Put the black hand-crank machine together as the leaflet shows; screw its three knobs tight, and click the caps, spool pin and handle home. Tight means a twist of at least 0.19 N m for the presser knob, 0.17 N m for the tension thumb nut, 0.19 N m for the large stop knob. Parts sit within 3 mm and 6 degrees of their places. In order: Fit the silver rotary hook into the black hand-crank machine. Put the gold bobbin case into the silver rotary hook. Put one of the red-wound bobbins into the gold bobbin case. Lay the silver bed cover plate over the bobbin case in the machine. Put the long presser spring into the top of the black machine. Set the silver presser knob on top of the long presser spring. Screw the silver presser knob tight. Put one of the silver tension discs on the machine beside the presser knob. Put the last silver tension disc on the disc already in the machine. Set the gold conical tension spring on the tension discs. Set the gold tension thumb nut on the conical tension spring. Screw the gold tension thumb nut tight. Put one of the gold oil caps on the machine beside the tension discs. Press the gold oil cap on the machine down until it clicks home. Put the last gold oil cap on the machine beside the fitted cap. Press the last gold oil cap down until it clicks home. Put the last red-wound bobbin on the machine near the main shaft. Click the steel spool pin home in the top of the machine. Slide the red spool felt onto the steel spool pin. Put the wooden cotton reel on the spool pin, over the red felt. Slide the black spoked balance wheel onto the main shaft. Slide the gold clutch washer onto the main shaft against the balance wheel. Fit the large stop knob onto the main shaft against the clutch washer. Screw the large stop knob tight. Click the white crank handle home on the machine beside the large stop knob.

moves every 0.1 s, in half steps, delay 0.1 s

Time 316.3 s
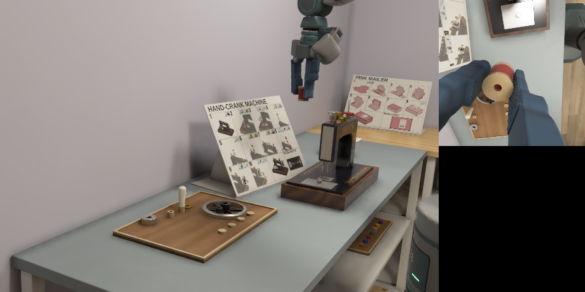C513 R568548629499600499553499415028e631462563

R576478602502526498500
R578480602502524498500
R578484602502522498500
R578488604502522500500
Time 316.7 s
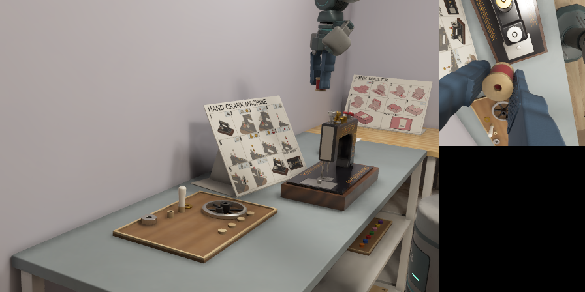C513 R584544651499600499537500407028e633465573

R576494602502520500500
R575500598502516498500
R568506590502514498500
R558514577500510498500
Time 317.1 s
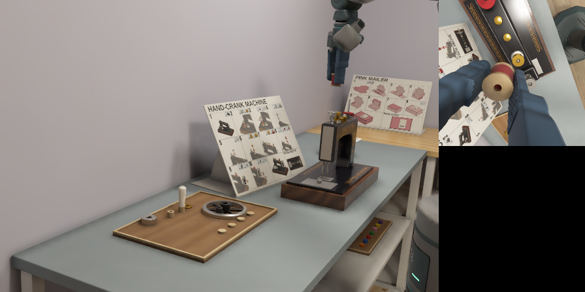C513 R599543672499600500524500403028e635471586

R549522561502506498500
R536530542
R526534529502502500500
R513532516
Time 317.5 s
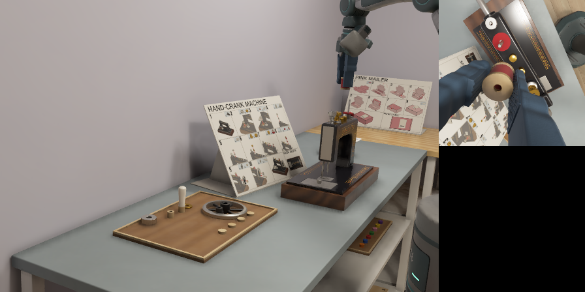C513 R608548684500600500520500402028e637476595

R507528505
R502514498
hold
hold
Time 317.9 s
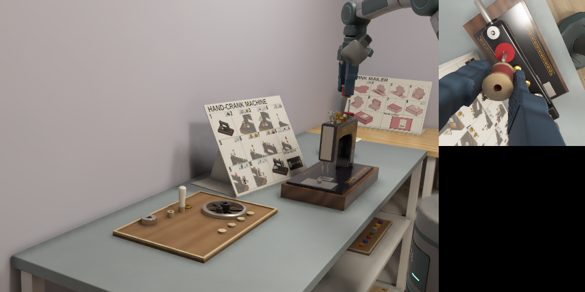C513 R609554686500600500519500402028e637477596

hold
hold
R503496494
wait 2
R501498496
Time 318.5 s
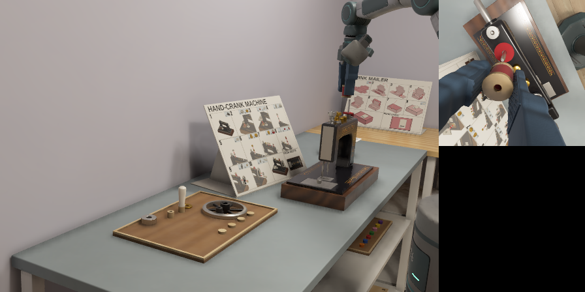C513 R609553686500600500519500402028e637477595

hold
hold
R504496499
R508496501502500500500
R512496502504500501500
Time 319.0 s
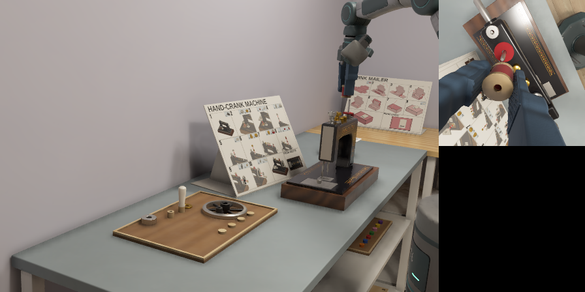C513 R609553686500600500519500402028e637477595

R514498502506500501500
R514498502
R512498502504500501500
R510502502
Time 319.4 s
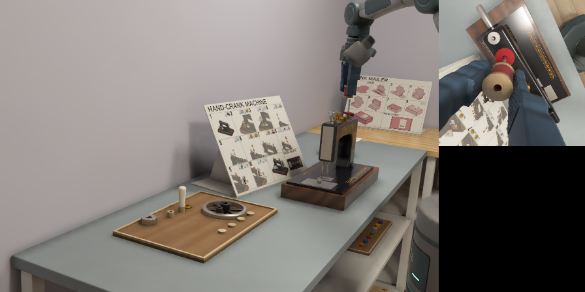C513 R612554687499600503519503402028e638476594

R508504499
R504506499
R502508498
R502510498
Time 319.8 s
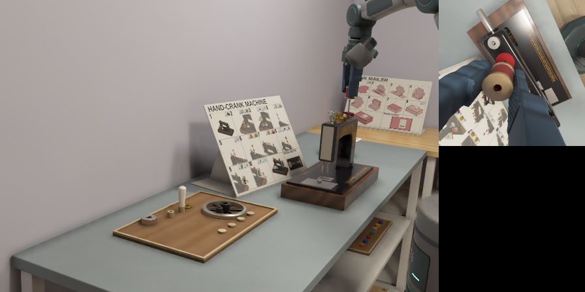C513 R613555687499600504519504402028e639476594

R502508498
R503508496
R501508496
R501508496
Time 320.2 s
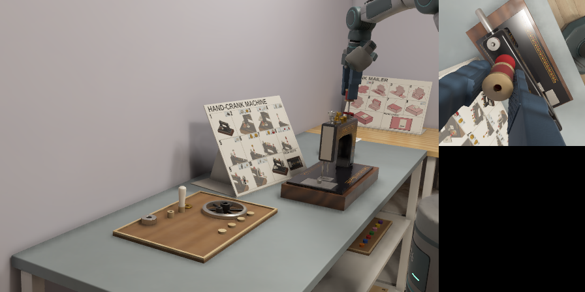C513 R613558687499600504519504402028e639476595

R500508498
R502510498
R502510498
R503508496
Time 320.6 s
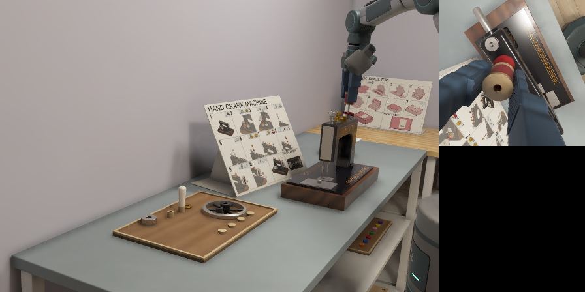C513 R613560687499600504519504402028e638476595

R503508496
R503508496
R502508498
R500508498
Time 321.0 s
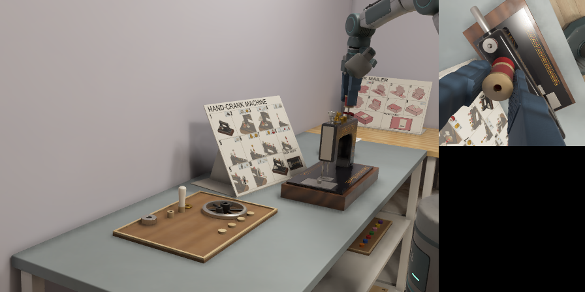C513 R613562687499600504519504402028e638476595

R500508498
R501508496
R503508496
R503508496
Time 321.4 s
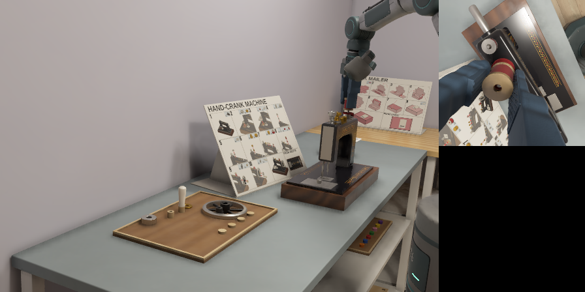C513 R613565687499600504519504402028e638477596

R502508498
R502506498
hold
hold
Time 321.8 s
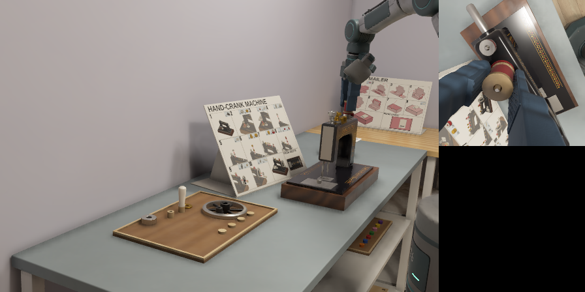C513 R613567687499600504519504402028e638477596

R503500496500500500511
hold
hold
hold
hold
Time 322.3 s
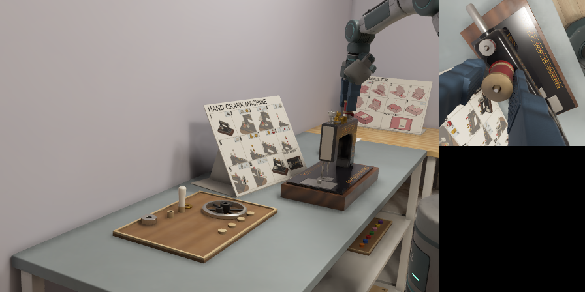C513 R613567687499600504520504402039e638477596

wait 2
R501494496
R501486496
R503474496
R503458496
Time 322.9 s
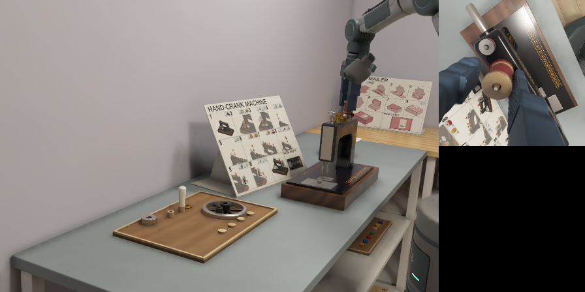C513 R613565687499600504520504402039e638477596

R502442498
R497438493500500500497
R490444488500500500497
R478456476500502500500
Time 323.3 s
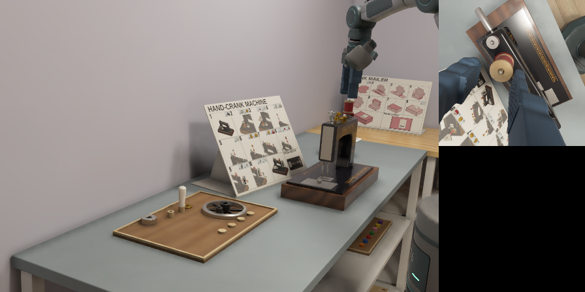C513 R612553686499600504519504402036e638475593

R462468463500504500500
R446484448500506500500
R432500436500508500500
R421514426498510500500
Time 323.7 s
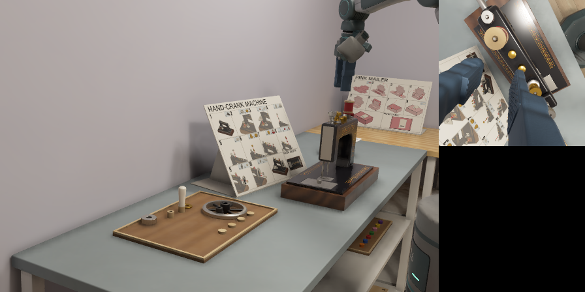C513 R601550677500600505515505401036e635471586

R414524419498512502500
R412532418498512502500
R412536418498514502500
R414540419498516500500
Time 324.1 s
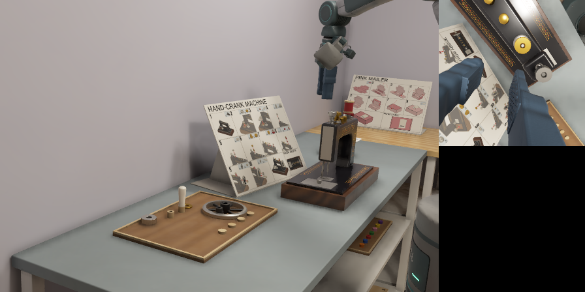C513 R582557660500600503506503400036e629468579

R414542421498516500500
R414544421498516502500
R416546421498516502500
R416548421498516502500
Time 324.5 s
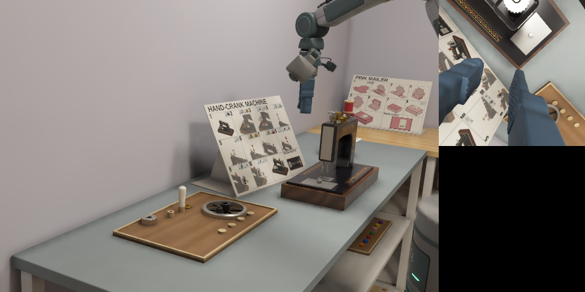C513 R564567643501600502494502400036e621469574

R416550423498516502500
R417552423498516502500
R417554423498516502500
R417554423499516504500
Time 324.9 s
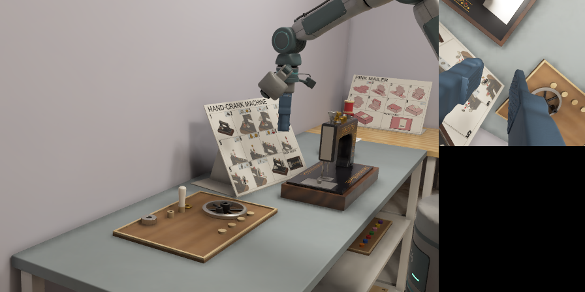C513 R546578628501600501482501402036e611473572

R417556425499516504500
R419558426498516502500
R421560428498514502500
R423564428498512502500
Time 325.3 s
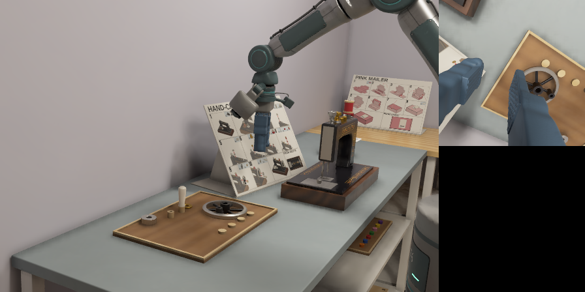C513 R528591612501600500471500404036e599479569

R422566430500512502500
R428568433500510502500
R437568441499508504500
R451566455499506504500
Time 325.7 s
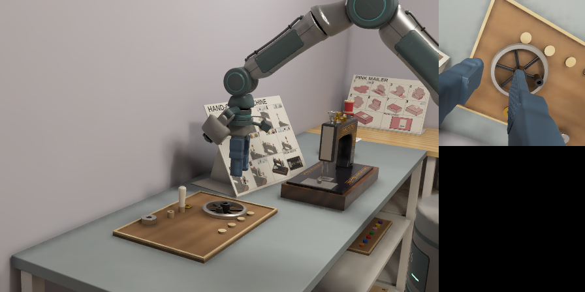C513 R513606598500600500464500407036e586489566

R467562468
R481550481
R491536490
R498520498
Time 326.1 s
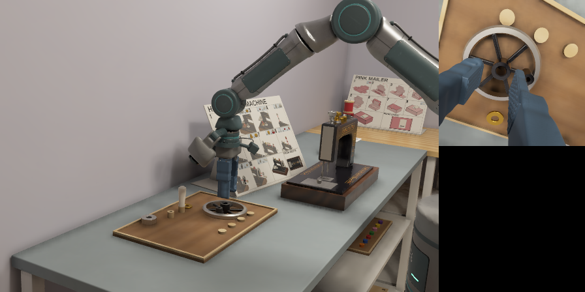C513 R507617594500600500462499407036e579496566

R502508498
R502500498500500500500
R502496498
hold
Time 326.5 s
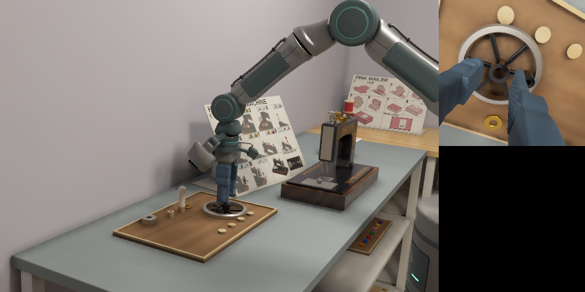C513 R507619594500600499462499407036e579497566

R502502500
R502514502
R500524502
R500522500
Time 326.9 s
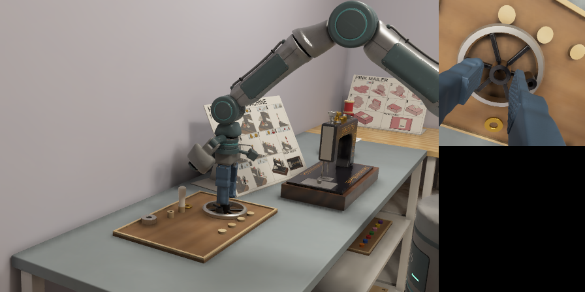C513 R507622594500600499462499407036e578499567

R502516498
R502506498
R502502500500500500495
R502500500
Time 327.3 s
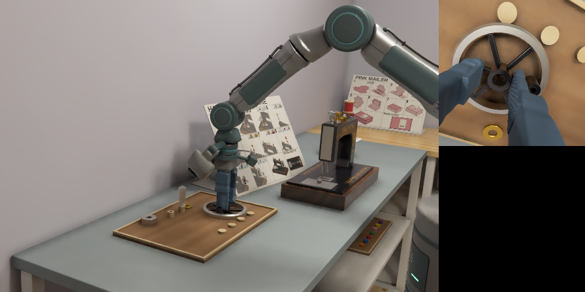C513 R507624594500600499462499407035e577500567

R502500498
hold
R500498498500500500489
hold
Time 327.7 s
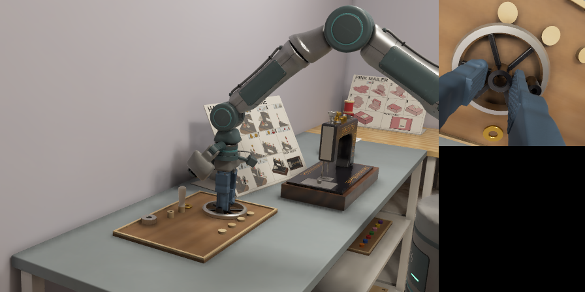C513 R507625594500600499462499407027e576501567

hold
hold
R500498498500500502492
hold
hold
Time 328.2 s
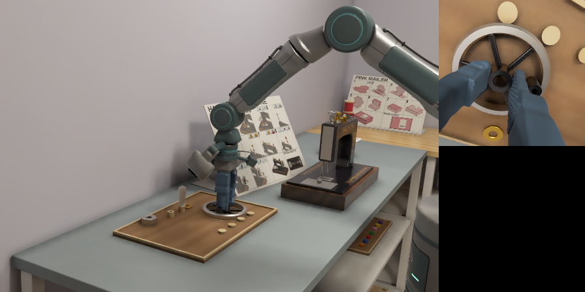C513 R507625594500600499462499407027e576501567

R502482498500500500500
R502466498500502500500
R504438499501510496500
R508414499499518492500
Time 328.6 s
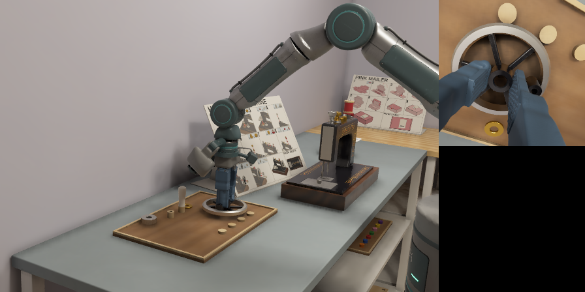C513 R508619594501600499460499409027e578498566

R512398500498530486500
R518394503497540479500
R524402504496546477500
R526410502491546478500
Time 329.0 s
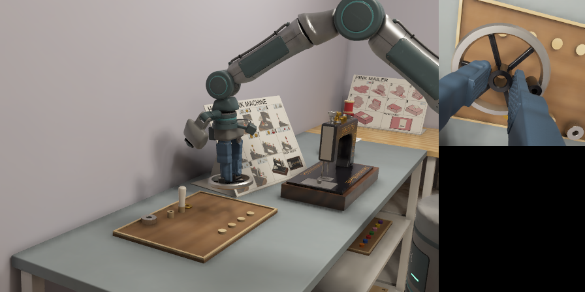C513 R511599595513599495437504422027e582493566

R530418501489548480500
R530420503489546480500
R532422503487546482500
R532422503487546482500
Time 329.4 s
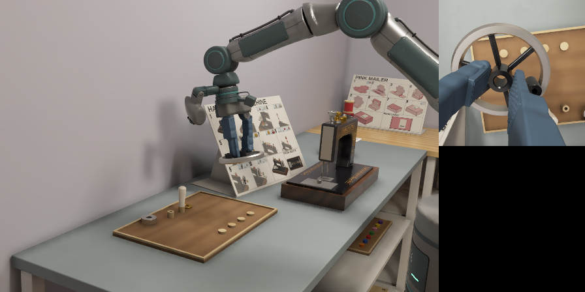C513 R517584596522596480415509447027e584492569

R534424504485546483500
R532424503482546485500
R534420504480546487500
R534416504480546487500
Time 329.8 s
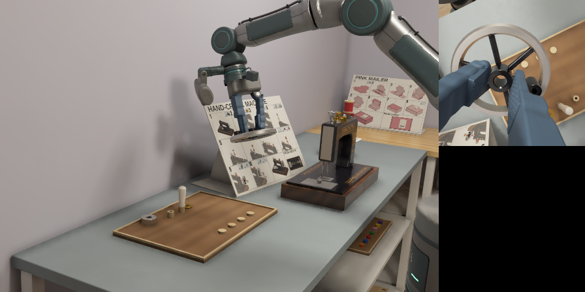C513 R522571597523590464405513473027e588491573

R536410504482544489500
R534406504481540493500
R530412503485532495500
R524428502490522496500
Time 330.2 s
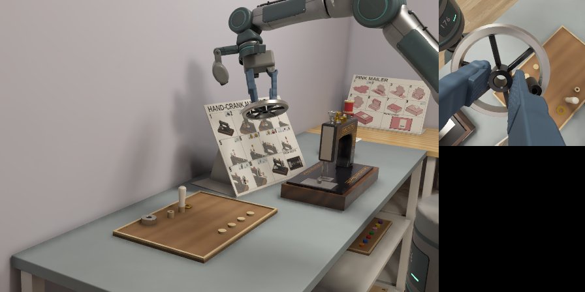C513 R529553598514583446402518502027e595486578

R516448501494510497500
R512464500
R508480501
hold
